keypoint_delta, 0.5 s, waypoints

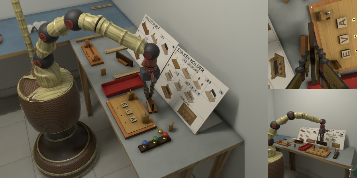R 79 950 992, 0 100 0, -97 0 -23, 11. Base. Camera 1073, 0 68 74, 100 0 0

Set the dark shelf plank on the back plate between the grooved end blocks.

R442485473488501502511501499 B500500500
